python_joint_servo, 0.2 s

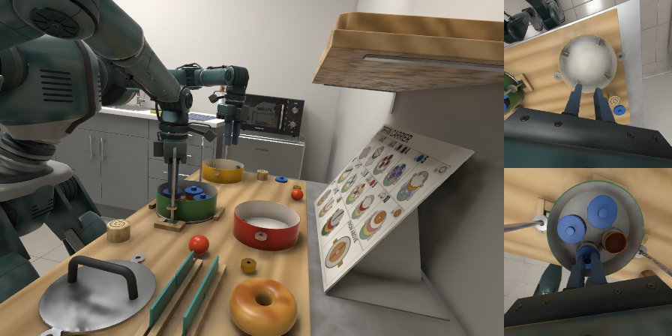R joints 109 11 -115 107 -78 65 59, 370 2 888, 0 0 -100, 50 -87 0, 12. L joints 102 63 -97 108 96 -92 14, 434 302 964, 1 0 -100, 50 87 0, 23. Torso joints 353. Base. Camera 650 -600 1127, -14 96 -26, 98 18 11
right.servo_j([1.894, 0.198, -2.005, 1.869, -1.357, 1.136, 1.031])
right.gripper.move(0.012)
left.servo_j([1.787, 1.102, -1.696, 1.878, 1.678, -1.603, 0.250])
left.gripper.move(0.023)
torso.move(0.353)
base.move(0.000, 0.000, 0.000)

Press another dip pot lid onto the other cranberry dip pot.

right.servo_j([1.892, 0.198, -2.006, 1.868, -1.359, 1.135, 1.031])
right.gripper.move(0.000)
left.servo_j([1.781, 1.096, -1.697, 1.860, 1.674, -1.599, 0.233])
